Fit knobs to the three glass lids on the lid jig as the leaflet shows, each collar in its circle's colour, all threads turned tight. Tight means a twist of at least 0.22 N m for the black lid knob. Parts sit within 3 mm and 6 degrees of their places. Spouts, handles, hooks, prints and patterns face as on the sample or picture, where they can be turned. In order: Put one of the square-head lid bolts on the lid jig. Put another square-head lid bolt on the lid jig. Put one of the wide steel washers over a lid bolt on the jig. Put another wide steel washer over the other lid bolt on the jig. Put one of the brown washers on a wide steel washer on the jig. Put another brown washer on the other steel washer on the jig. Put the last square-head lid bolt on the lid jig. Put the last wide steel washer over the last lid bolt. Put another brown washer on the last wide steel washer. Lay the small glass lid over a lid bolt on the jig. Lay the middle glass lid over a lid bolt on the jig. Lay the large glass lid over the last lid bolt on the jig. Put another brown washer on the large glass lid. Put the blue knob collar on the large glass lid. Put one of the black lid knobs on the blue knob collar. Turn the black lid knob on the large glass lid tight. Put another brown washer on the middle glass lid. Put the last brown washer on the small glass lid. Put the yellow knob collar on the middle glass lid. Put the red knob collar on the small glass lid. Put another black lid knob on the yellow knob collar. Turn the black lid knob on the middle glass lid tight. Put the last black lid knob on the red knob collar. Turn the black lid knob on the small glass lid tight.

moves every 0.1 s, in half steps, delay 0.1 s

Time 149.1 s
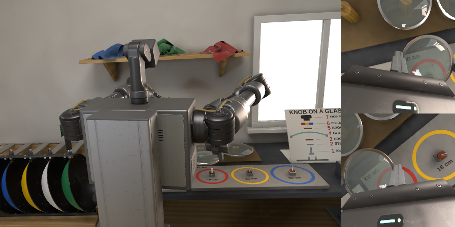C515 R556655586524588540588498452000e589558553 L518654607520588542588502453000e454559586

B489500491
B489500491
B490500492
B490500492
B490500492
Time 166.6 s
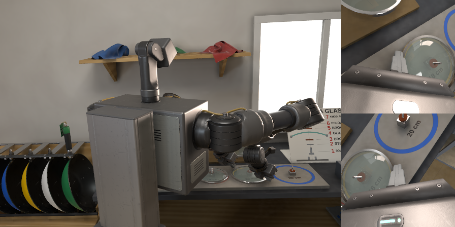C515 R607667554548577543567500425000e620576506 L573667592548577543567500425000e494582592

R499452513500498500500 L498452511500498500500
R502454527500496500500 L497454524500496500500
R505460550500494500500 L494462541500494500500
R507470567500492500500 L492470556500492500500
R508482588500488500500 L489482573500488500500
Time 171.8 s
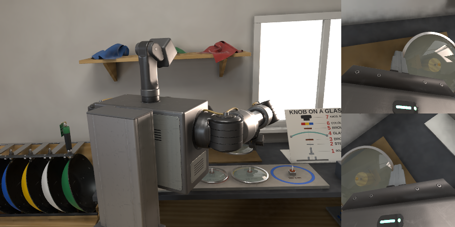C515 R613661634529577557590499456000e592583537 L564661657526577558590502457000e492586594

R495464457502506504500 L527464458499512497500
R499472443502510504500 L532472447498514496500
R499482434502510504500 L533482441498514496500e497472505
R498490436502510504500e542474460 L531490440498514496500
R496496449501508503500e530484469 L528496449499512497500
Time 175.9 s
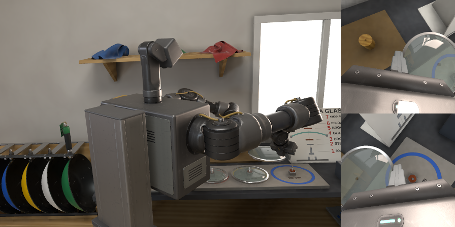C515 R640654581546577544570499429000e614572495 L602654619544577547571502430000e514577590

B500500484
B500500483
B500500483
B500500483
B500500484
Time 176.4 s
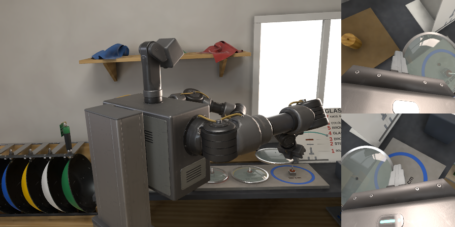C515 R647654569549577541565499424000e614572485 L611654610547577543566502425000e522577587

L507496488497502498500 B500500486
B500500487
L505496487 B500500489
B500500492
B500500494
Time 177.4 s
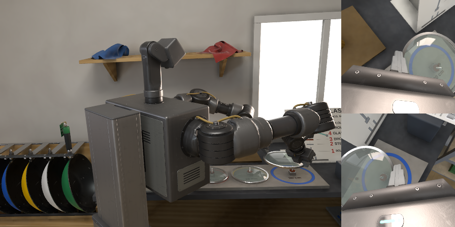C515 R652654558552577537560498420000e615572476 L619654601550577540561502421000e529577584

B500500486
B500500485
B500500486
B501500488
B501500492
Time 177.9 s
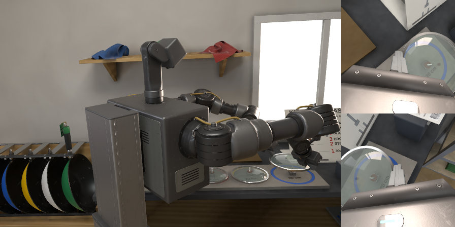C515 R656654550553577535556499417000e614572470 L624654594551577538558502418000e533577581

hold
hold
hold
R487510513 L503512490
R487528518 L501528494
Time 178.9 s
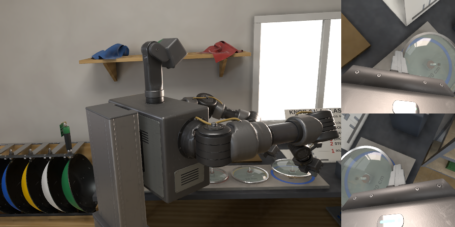C515 R656663548554577534555499416000e614578470 L626662593552577537557502418000e534583580

R489514510 L505514487
R491518511 L505518487
R491518511 L505520487
R491514511 L505516487
R489508510 L505510487
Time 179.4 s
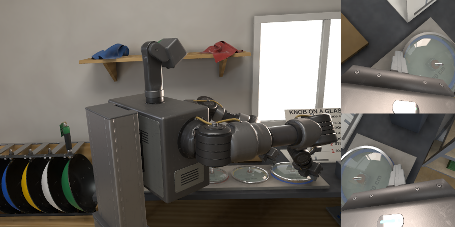C515 R656667548554577534555499417000e613581471 L626667593552577537557501418000e535586579

R489504510 L505504487
hold
hold
hold
R495496504 L502496492
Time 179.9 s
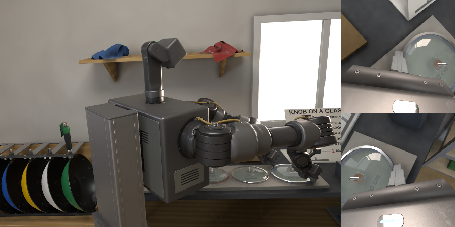C515 R656669548554577534555499417000e613582471 L626669593552577537557502418000e535588578

R497496501 L499496497
R501496498 L497496501
R502494497 L495496504
R502488497 L495490504
R500482496 L498482503
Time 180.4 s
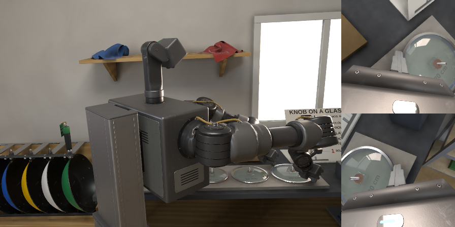C515 R657668547553577536556500417000e614582469 L625668593553577536556500417000e534587580

R501472498 L500472500
R498462499 L500462500
R497448498 L497448498
R491436495 L489438496
R485430491e505448484 L482428491
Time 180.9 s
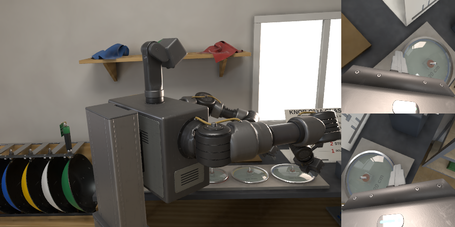C515 R656659547553577536556500417000e615577467 L625659593553577536556500417000e533581583

R478426487e504444481 L475424487500498500500
R471420483500498500500e504440474 L468420483
R466416480e501436470 L461418479
R460412476500498500500e500436469 L456414476500498500500
R457414474 L453414474
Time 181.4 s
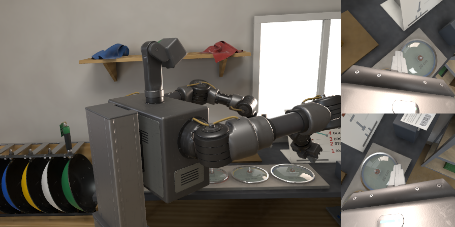C515 R650640543553577537557500418000e616563461 L617640589553577536557500418000e529567589

R460424476500498500500 L456422476
R467436481 L463436480499498502500e485442502
R476452486499498502500 L473452486e489456498
R483466490 L482466491
R492482493 L489482496
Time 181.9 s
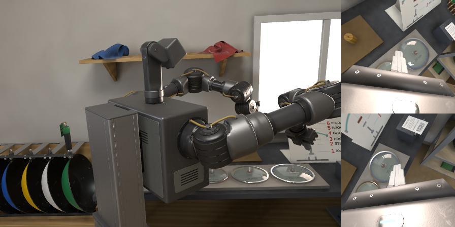C515 R641623538552577538558500419000e615551455 L608623584553577537558500418000e525552592

hold
hold
hold
R500496500 L501498498
R500484500e499482502 L501486498e502488497
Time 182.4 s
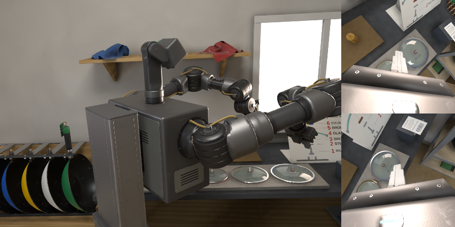C515 R641622538552577537558501419000e614549454 L607622584552577537558500418000e524551593

R499468502e499466502 L500470500e501470498
R497454501e499454502 L500452500e501456498
R498448499e500452500 L497446501e500452500
R498448499e500450500 L498448499e501452498
R501450498e500450500 L500450500e501450498
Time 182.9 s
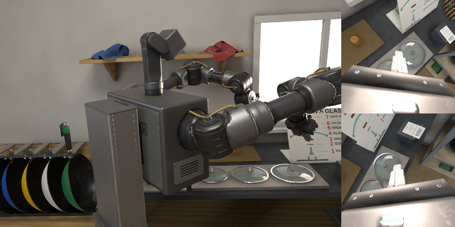C515 R641612538552577537558500419000e614541455 L607612584552577537558500418000e524543592

R500452500e500452500 L500452500e501452498
R500454500e500456500 L500454500e501454498
R500456500e500458500 L500456500e501458498
R500458500e500458500 L500458500e501460498
R500460500e500460500 L500460500e501462498
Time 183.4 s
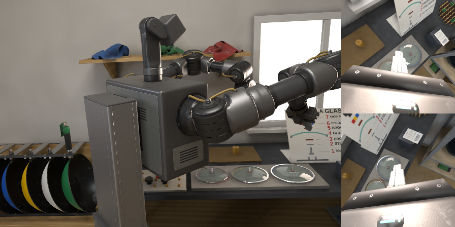C515 R641601538552577537558500419000e614529454 L608601584552577537558500418000e524531592

R500464500e502462501 L498464499e503464499
R500472500e502466504 L500472500e504466500
L500486500
hold
R500500500
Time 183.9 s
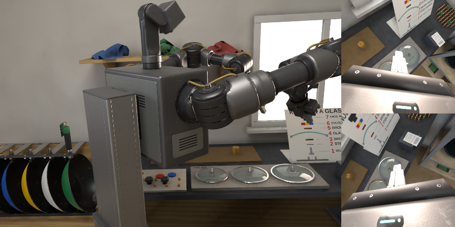C515 R641594538552577537558500419000e614521455 L607594584552577537558500418000e524523592

hold
hold
R498498499
R497498501 L497498501 B500500501
R499500502 B499500507
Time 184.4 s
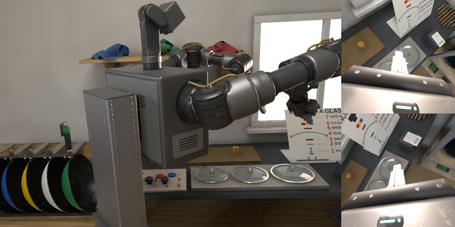C515 R641594538552577537558500419000e614521455 L607594584552577537558500418000e524523592

B498500516
B498500526
R495498504 L495498504500498500500 B497500535
B496500543
R498498503 B495500550
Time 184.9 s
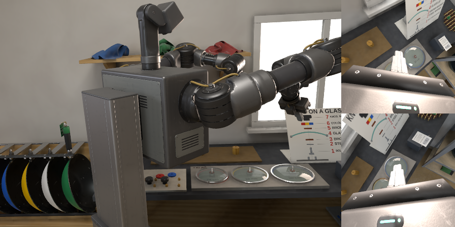C515 R634594551548577542565501424000e615521464 L597594595548577542565500424000e516523595

L497498501 B495500557
R497498501 B494500563
B494500569
L497500501 B493500573
B493499577
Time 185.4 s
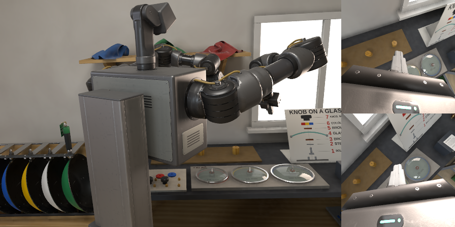C515 R611594584538577552580501440000e612521493 L565594618538577551581500441000e487523600

R497498501 L497500501 B492499580
B492499583
L498498499 B492499585
B492499584
B492499583
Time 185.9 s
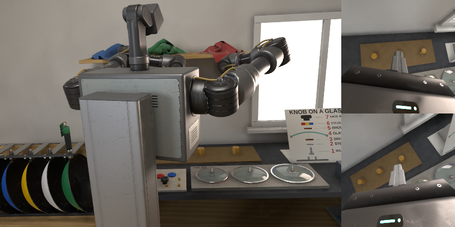C515 R570594618521577560594500467000e599521531 L516594637521577560595500467000e448523596

B492499583
B493499580
B493499577
B494499572
B494499566
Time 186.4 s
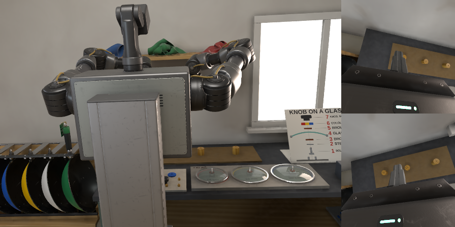C515 R522594638502577564600500496000e574521564 L465594640502577564600500497000e411523581

R503500499 B494499561
B495499555
L504498498 B496500547
R503500499 B496500539
R504500500 B497500531
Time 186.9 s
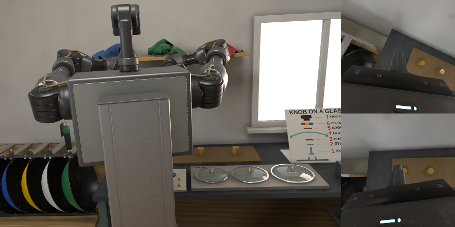C515 R486594643489577563599500517000e551521582 L430594633489577563599500517000e388523563

B498500523
L504500500 B499500515
R504500500
hold
hold
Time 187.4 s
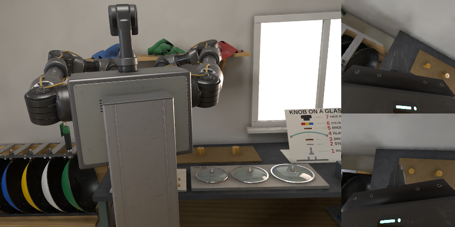C515 R476594643485577562597500523000e543521587 L420594629485577562597500523000e382523556

hold
hold
hold
R494512490496500500537 L491498495
R491526480492500498500 L485496491
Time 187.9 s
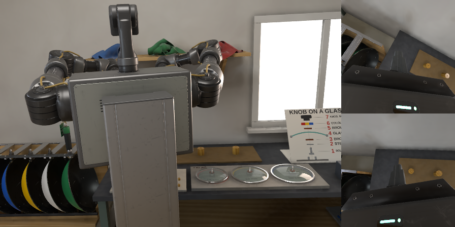C515 R476595642485577562597501523001e543521587 L420594629485577562597500523000e381523556

R483546466486500496500 L473494486502500501500
R474558457481500496500 L463492480
R467576443477500496500 L453490474503500499500
R464586435474500494500 L445488472504500500500
R461596428472500493500 L441488470
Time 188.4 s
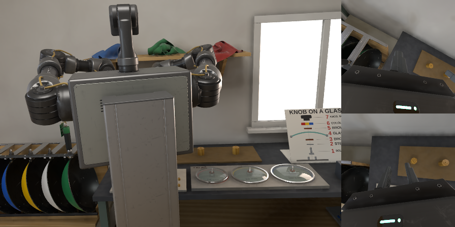C515 R471608633488586550597501523037e537526589 L412592625485576563597500523000e374522554

R460596427469500493500e436544510 L440486469503498502500
R461598428469502493500e439552508 L440486469
R462596426471502494500e439556505 L442486468503498502500
R462596426472500493500 L442488468504500500500
R461592428472500493500 L442488468
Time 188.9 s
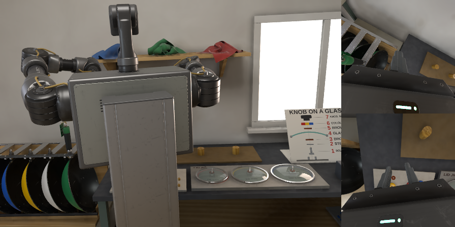C515 R461632615493596527598501521037e522538592 L398589617484573566597500524000e359519547

R461592428474500494500 L441488470502500501500
R461590428475500495500 L443486471503500502500
R468582437477500496500 L449488472
R473568447480500498500 L458490477e461494468
R480550460485500498500 L468494483502498501500e475492476
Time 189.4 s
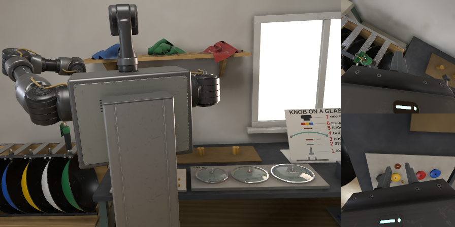C515 R452654598499600506598500521037e508555590 L384586610483572568597500524000e345518538

R487536471489500498500 L479494488
R492520486 L491498492
L497498498
R500500500500500500500
hold
hold
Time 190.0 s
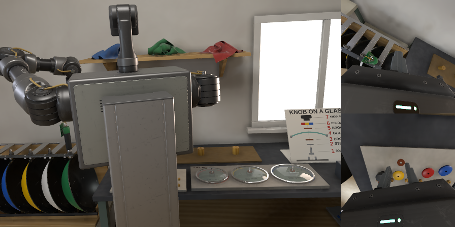C515 R450661593500600499598501521037e503561588 L380585608482571568597500524000e341517534

hold
R509516493
R516534489
R513550489
R507548497
R501540498
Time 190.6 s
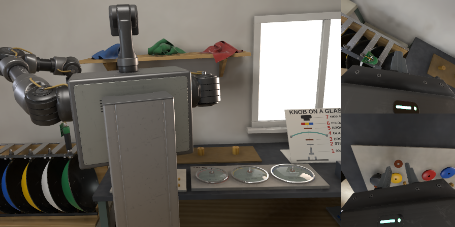C515 R452667592500600499598501521037e504565588 L380585608482571568597500525000e341517534

R500526500
R498512499
hold
R500500500
hold
hold
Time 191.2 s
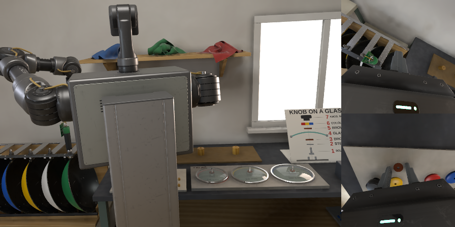C515 R452672592500600500598500521037e503569586 L380585608482571568597500525000e341517534

R500500500500500500484
hold
hold
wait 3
R500490500
R500476500
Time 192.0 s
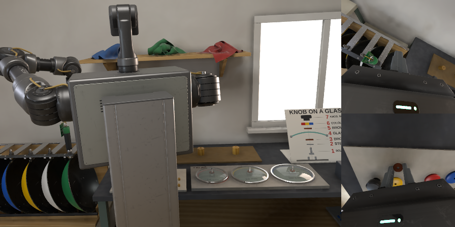C515 R452672592500600500598500521025e503569586 L380585608482571568597500525000e341517534

R500458500
R504450500
R514442499e518454513
R530444497
R552452494
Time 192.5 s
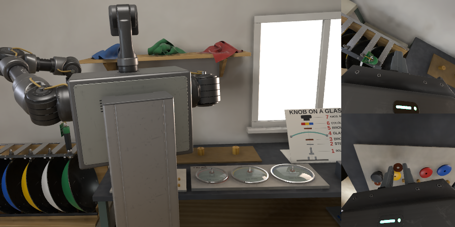C515 R453661592499600500598500521025e506563589 L380585608483571568597500525000e341517534

R571464491
R592480490
R608490487
R618498486
R620500486
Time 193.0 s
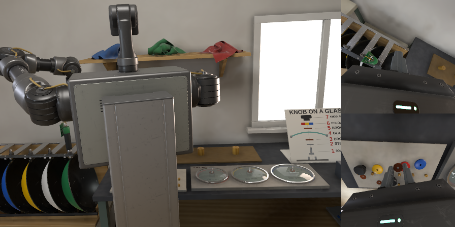C515 R474654589499600500598501521025e525556592 L380585608483571568597500524000e341517534

R618502486e609490488
R618500486e609488481
R618500486e609490474
R619500485e614492465
R619500485
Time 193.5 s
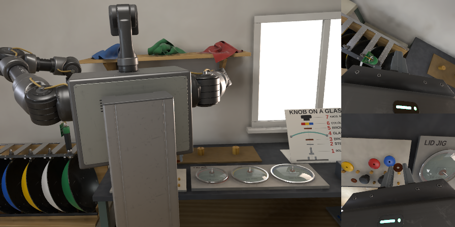C515 R503655586500600500598501521025e553554588 L380585608483571568597500524000e341517534

R619500485
R620502486
R618500486
R618500486
R619500485e595488422
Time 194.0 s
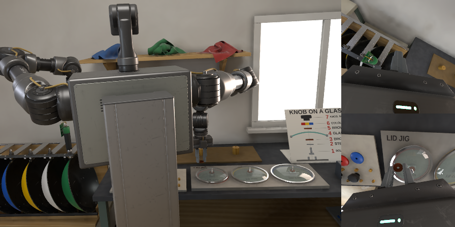C515 R533655582499600500598501521025e581552574 L380585608483571568597500524000e341517534

R619500485
R618500486
R618500486
R617500488
R619500487
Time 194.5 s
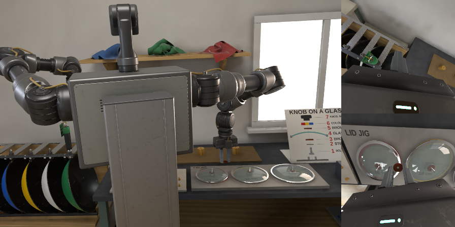C515 R562655578499600499598501521025e603551553 L380585608483571568597500524000e341517534

R618500486
R618500486
R618500486
R616500485
R618500486
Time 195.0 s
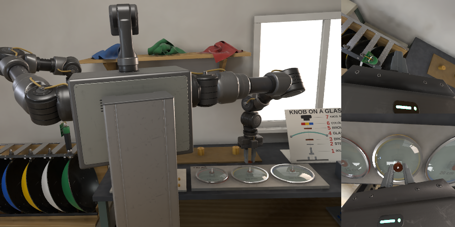C515 R595655575499600499598501521025e616551529 L380585608482571568597500524000e341517534

R618500486
R618502486
R616506485
R615508487
R603510487
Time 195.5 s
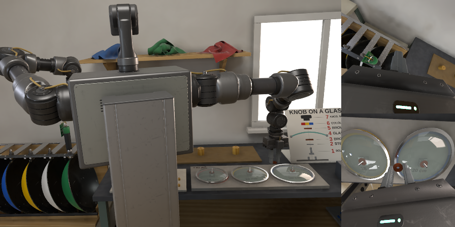C515 R621656571499600499598501521025e618551522 L380585608482571568597500524000e341517534

R584510492
R561510495
R544508496
R525504496
hold
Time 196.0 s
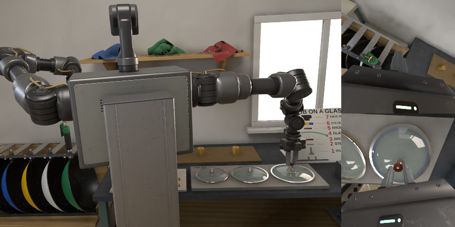C515 R638658569499600499598501521025e617552524 L380585608482571568597500524000e341517534

hold
hold
R500502500
R501506498
R503508499
R503508499
